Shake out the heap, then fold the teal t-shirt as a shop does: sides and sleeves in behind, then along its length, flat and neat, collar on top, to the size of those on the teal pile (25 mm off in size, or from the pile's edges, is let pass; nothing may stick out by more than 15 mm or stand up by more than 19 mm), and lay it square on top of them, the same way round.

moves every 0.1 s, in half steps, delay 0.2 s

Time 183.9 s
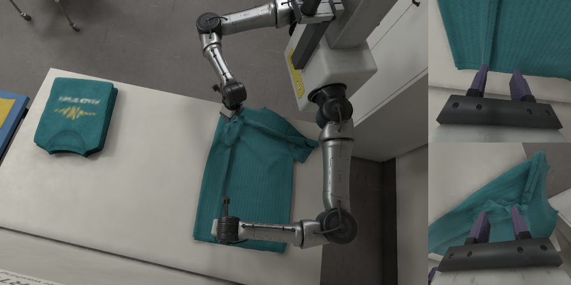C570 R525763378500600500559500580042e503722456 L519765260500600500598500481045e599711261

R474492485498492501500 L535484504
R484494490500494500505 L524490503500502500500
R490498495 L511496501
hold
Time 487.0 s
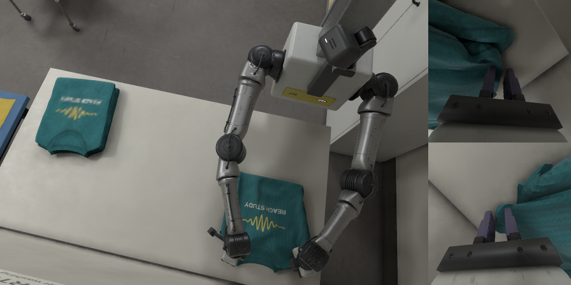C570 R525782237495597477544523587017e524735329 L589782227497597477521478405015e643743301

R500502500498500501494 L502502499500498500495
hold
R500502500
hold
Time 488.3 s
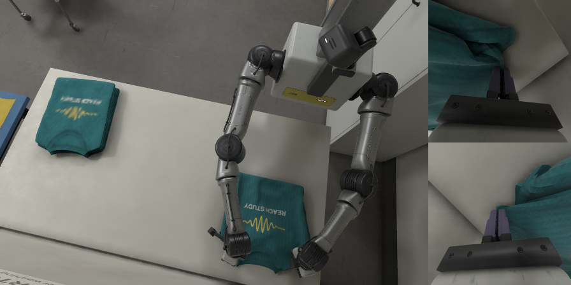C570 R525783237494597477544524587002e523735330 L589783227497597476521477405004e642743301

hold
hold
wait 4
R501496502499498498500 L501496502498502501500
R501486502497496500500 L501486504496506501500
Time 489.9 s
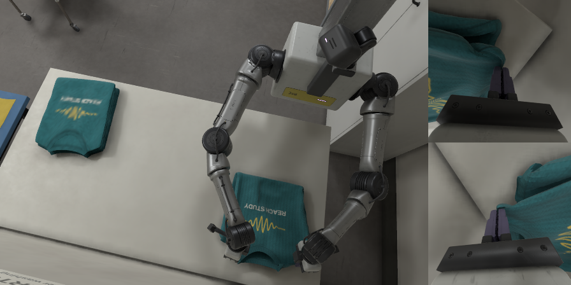C570 R525771239493594467536534587002e511732334 L589771230493594466503466406002e652743299

R498494501498498501500
R500498500
L502500499
hold
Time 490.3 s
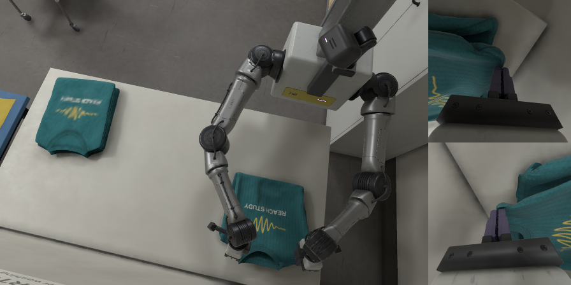C570 R525767240492593464533537587002e508731336 L589768230492593463498463407002e654742298

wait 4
R500498500 L500498500500502500500
R501490504498500501500 L501490504497502500500
R502480512494498502500 L502480509494504500500
R504466520488496505500 L504468517490506501500
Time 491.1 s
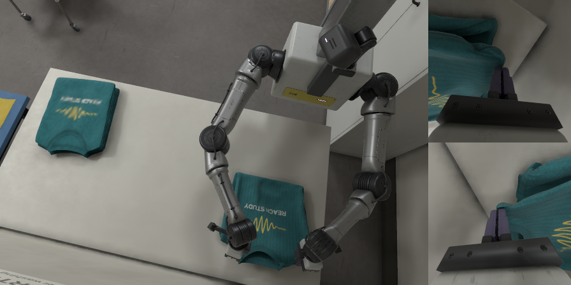C570 R526767240492593464533537587002e508731335 L589767230492593464498463407002e654742298

R506454529485494505500 L506458526484506500500
R507452536484494506500 L509456532483506499500
R508456538485494507500 L507458533484508500500
R510462539487494506500 L507462536484508500500
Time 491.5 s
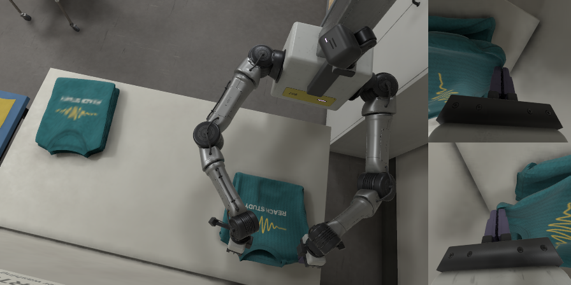C570 R526760244490590457530544585002e501729340 L590761234491590457495456410002e659742298

R509464542487494506500 L510466536486506499500
R509468545487494506500 L510470539486506499500
R509472548488496505500 L509474545486506499500
R512476551488496505500e465486533 L511476546486506499500
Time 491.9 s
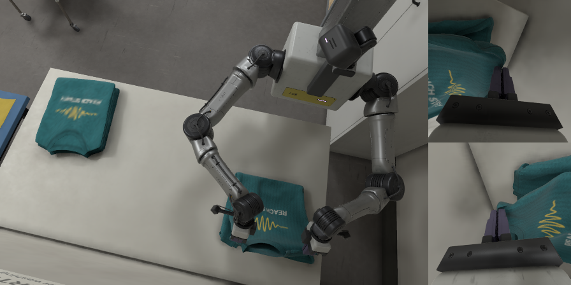C570 R528752253488584447524555580002e492728346 L592752241488584447490446417002e667742297

R513478552490496506500e468488533 L512478548487506498500
R510480549491496505500 L511482546489504499500
R509486542491498505500 L508486540489504499500
R506496532494498502500 L506494529
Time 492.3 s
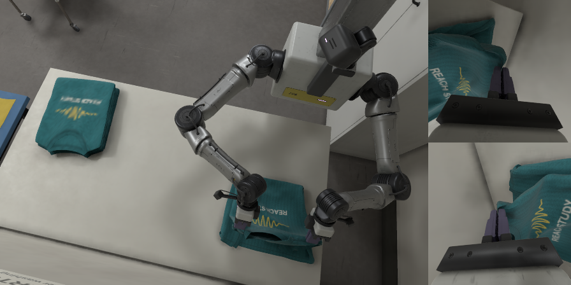C570 R531746263486578439519563576002e485726353 L594747251486578439486438423002e673742298

R504494520496498501500 L504494517496502498500
hold
L500500500
R500500500
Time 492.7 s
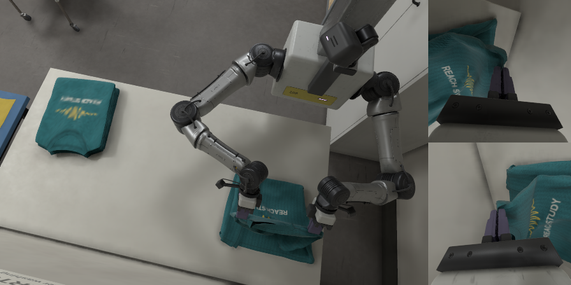C570 R532744271486574435516567573002e481726357 L595745258485575435484433427002e676742298

hold
hold
B498500500
B490500500
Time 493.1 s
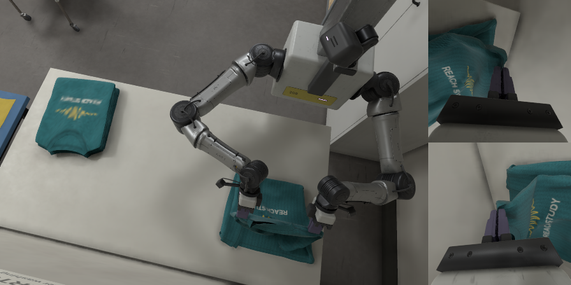C570 R532744271486574435516567573002e481726357 L595745258486574435484433427002e676742298

B479500500
B466499500
B454498500
B445498500
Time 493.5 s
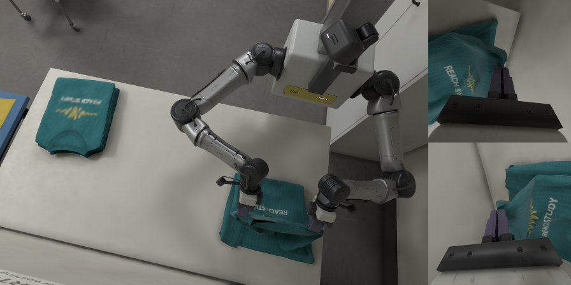C570 R533743274486574434516567572002e482726361 L596744261486574435484433427002e677742302

B439498500
B436498500
B435498500
B437498500
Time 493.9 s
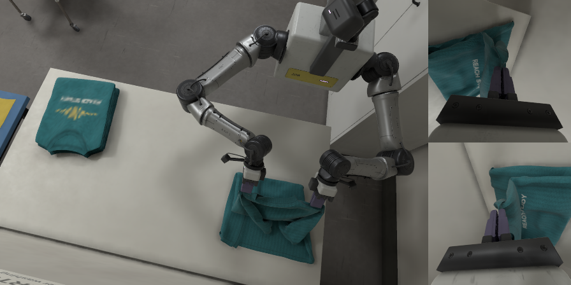C570 R538744296486574435516567573002e487726383 L601745284486574435484433427002e682742324

B442498500
B448499500
B457499500
B468499500
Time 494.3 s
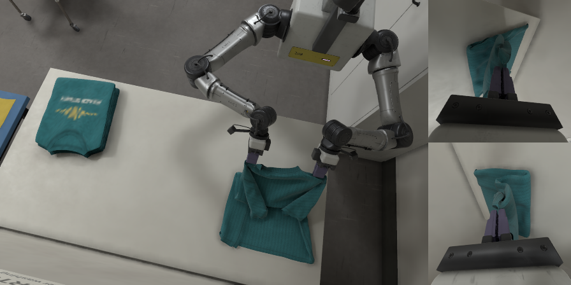C570 R544744324486574435516567573002e493726409 L607745311486575435484433427002e688742350

B481499500
B492499500
R498496491
hold
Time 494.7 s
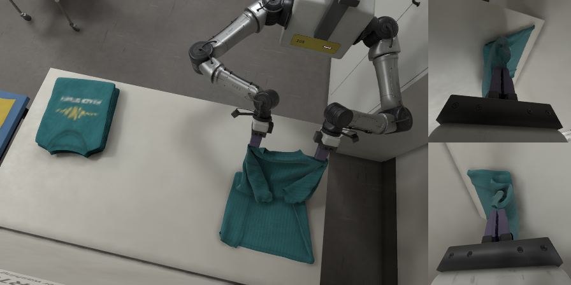C570 R547744338486575435516567573002e496726423 L610745325486575435484433427002e691742365

hold
hold
hold
hold
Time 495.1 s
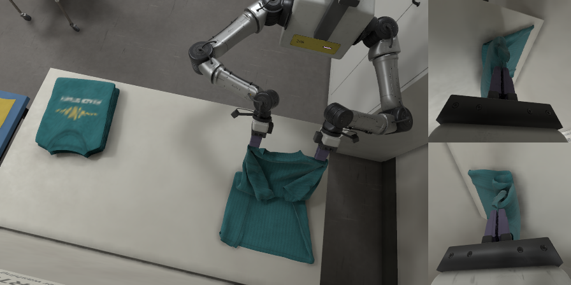C570 R547744337486574435516567573002e496726423 L610745324486574435484433427002e691742365

hold
hold
hold
hold
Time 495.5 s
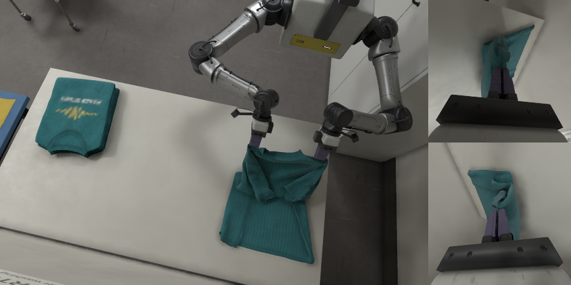C570 R547744337486574435516567573002e496726424 L610745325486574435484433427002e691742365

hold
R502504509 L501504507
R504510517498498501500 L503510516497502500500
R507518533497496503500 L506518529
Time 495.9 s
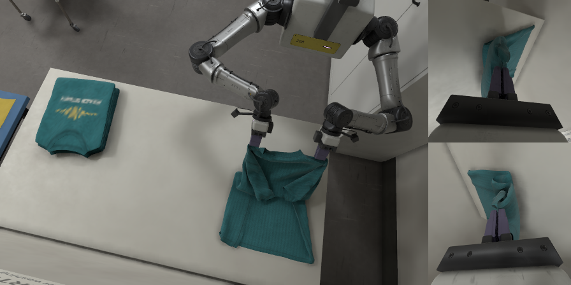C570 R547744337486574435516567573002e496726424 L610745325486574435484433427002e691742365

R509524545497496503500 L510524539496504498500
R510528549497496503500 L509524545496504498500
R510528549497496503500 L509526545496504498500
R510526549497496503500 L509526542494504500500
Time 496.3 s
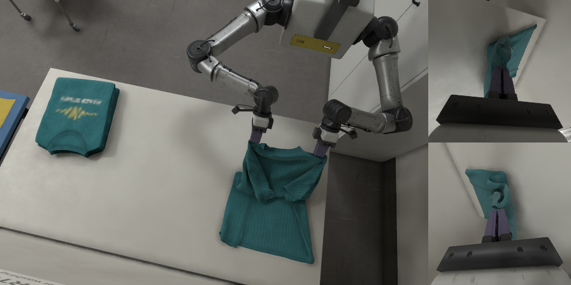C570 R548746342486573433514568572002e493728427 L611747329485574434483432429002e694745366

R510526549495496504500 L509526542494504500500
R510526549495496504500 L508526543496504498500
R510528549497496503500 L508526543496504498500
R510526549497496503500 L509526542496504498500
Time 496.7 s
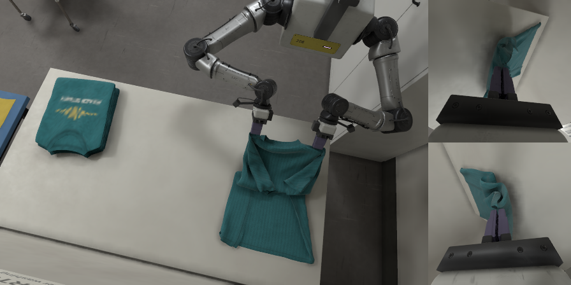C570 R551753354487571430510571570002e490731433 L613754340483570431480429432002e697750368

R509526548497496503500 L509524542496504498500
R509524542497496503500 L508524540496504498500
R508520538497496503500 L506520535e507514499
R505514527 L504514523497502500500
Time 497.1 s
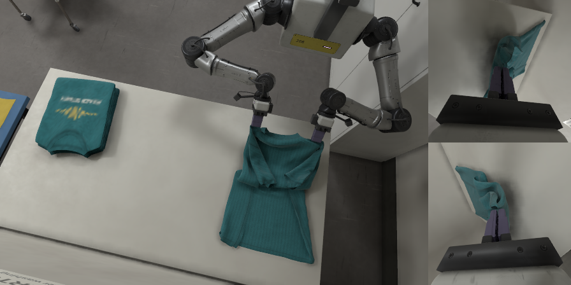C570 R553758365488568428506573568002e487735438 L615759349482569430477427435002e700754370

R503508516 L503508513
R501502504
hold
L500500500
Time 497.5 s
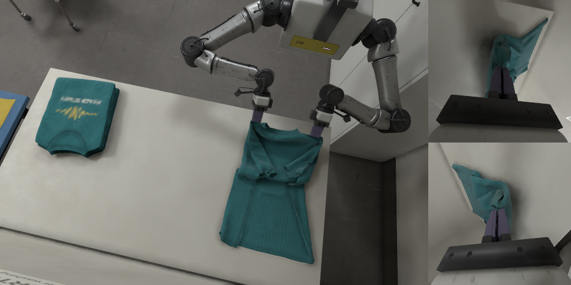C570 R554762371488567427504574567002e486738440 L616762355481567428476426437002e701757370

R500500500498500501500
Re499490498
hold
hold
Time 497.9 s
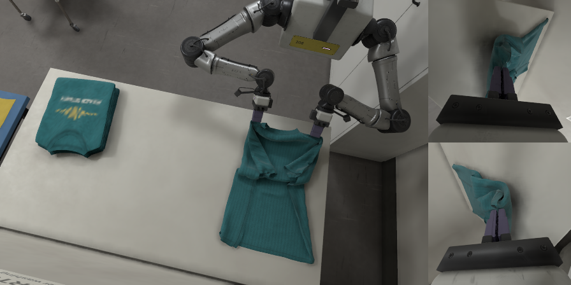C570 R554762371488567427504574567002e486738440 L616763355481567428476426437002e701757371

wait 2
L499500498
R497500497 L499500496 B499500500
R498500494 L499500496 B497500500
R498500494 L499500493 B496500500
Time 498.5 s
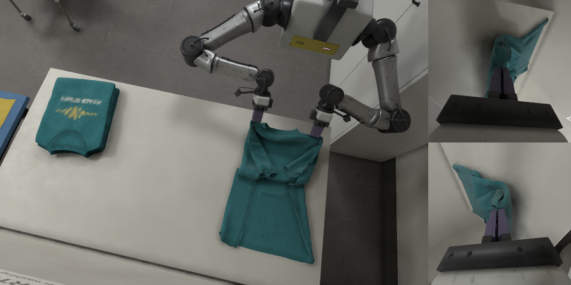C570 R554762371488567427504574567002e486737440 L616763355481567428476426437002e701757371

R499500493 L499500493 B495500500
R499500490 L499500490 B495500500
R497500487 L497500487 B494500500
R495500485 L497500484 B493500500
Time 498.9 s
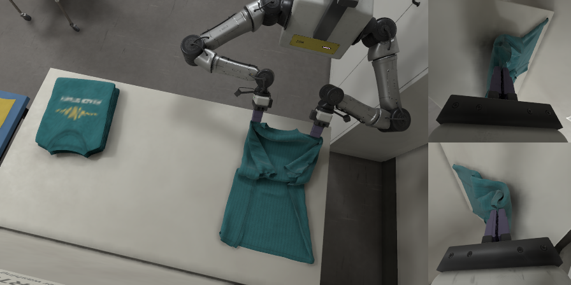C570 R554762371488567427504574567002e486737441 L616763355480567428476426437002e701757372

R497500484 L495500485 B492500500
R497500484 L497500484 B491500500
R497500481 L497500481 B490499500
R496500480 L496500480 B489499500
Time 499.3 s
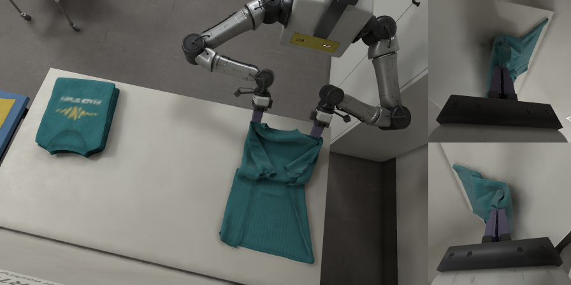C570 R554762371488567427504574567002e488737443 L616763354481567428476426437002e702756375

R495500478 L492500478 B488500500
R495500475 L495500478 B488500500
R496500474 L498500476 B487500500
R494498474 L495500473 B487500500
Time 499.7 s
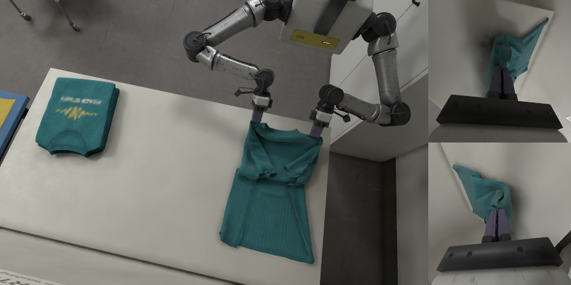C570 R554762371488567427504574567002e489737446 L616763354481567428476426437002e702756379

R494498474 L494500471 B486499500
R492500472 L492500472 B485499500
R492500472 L492500472e496488495 B484500500
R495500470 L494500471 B484500500
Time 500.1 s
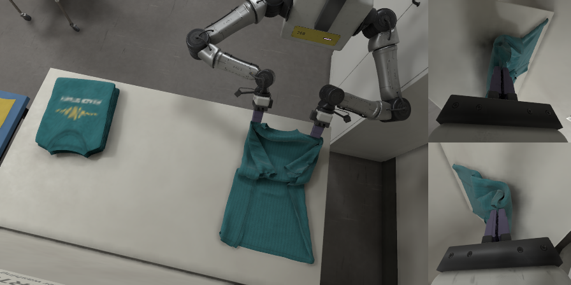C570 R554762371488567427504574567002e492737450 L616763354481567428476426437002e703755384

R496500467 L497498469 B484499500
R493500467 L493498467 B484499500
R488498468 L490500467 B483500500
R491498468 L493500467 B483500500
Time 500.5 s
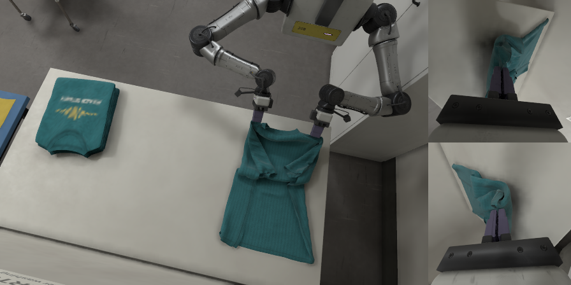C570 R554762371488567427504574567002e495737454 L616763355481567429475426437002e703754390

R496500467 L496500467 B483499500
R494500468 L494500468 B482499500
R490500467 L490500467 B482500500
R493500467 L493500467 B482500500
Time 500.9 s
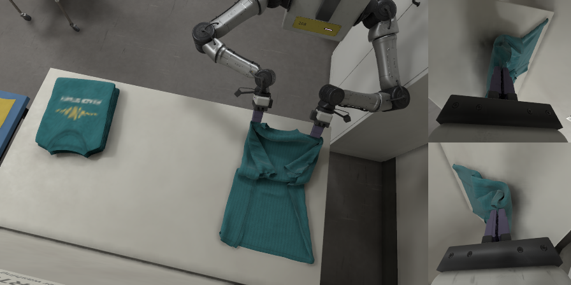C570 R554762371488567427504574567002e498737458 L616763354481567429475426437002e703753396

R494500465 L496500467 B483499500
R494500465 L494498465 B483499500
R490500467 L490498467e490488495 B483499500
R493500467 L493500467 B482499500
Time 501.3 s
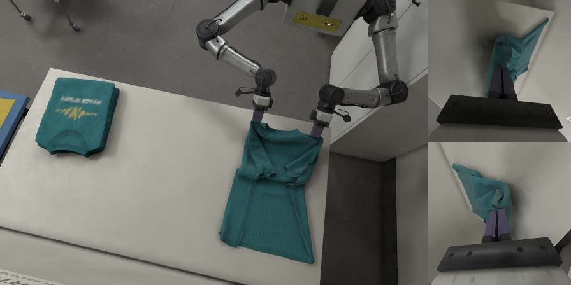C570 R554762371488567427504574567002e502737463 L616763355481567429476426437002e702752403

R494500468 L494500468 B483500500
R494500471 L494500468 B483500500
R494498468 L494498468 B484499500
R491498468 L492500470 B484499500
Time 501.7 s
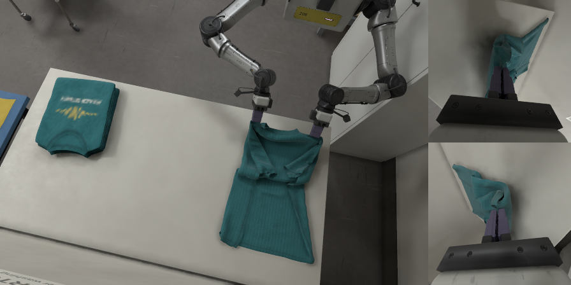C570 R554762371488567427504574567002e506736467 L616763355481567429476426437002e701750409

R491500471 L491500471 B485500500
R494500471 L494500471 B485500500
R497500471 L497498471 B485499500
R495498473 L495498473 B486499500
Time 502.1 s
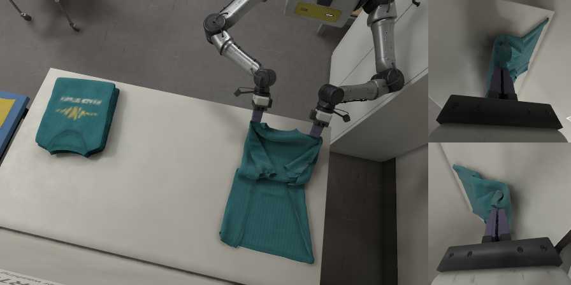C570 R554762371488567427504574567002e511736470 L615763355480567429476426437002e700749415

R493498477e509492489 L493500477 B487500500
R493500477 L495500475 B488500500
R496500477 L498500476 B488500500
R496500477 L496500480 B489500500
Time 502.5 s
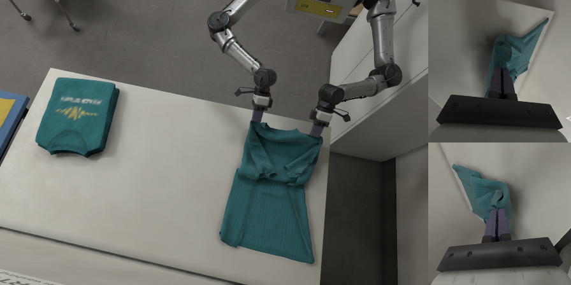C570 R554762371488567427504574567002e515736473 L616763355481567429476426437002e698748421

R496500480 L494500481 B490499500
R494500484 L496498483 B491499500
R494498484 L496498483 B491500500
R498498486 L497498484 B492500500
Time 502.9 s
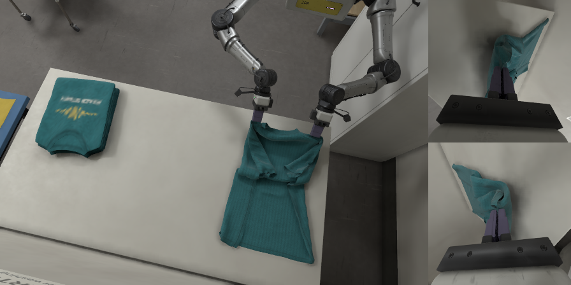C570 R554762371488567427504574567002e518735475 L616763355481567429475426437002e696747425

R500500487 L500500487 B493500500
R497500490 L497500490 B495500500
R497500490 L497500490 B496500500
R498500491 L498500491 B496500500
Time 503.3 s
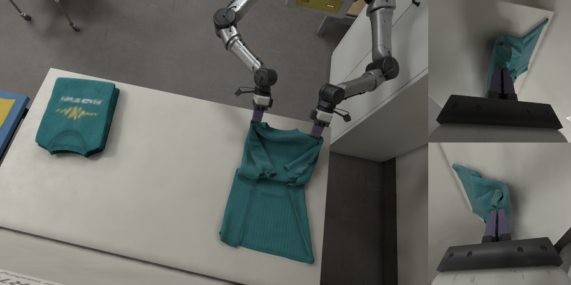C570 R554762372488567427504574567002e521735477 L616762355481567429475426437002e695746428

R500500494 L500500494
R500500497 L502500499 B498500500
hold
hold
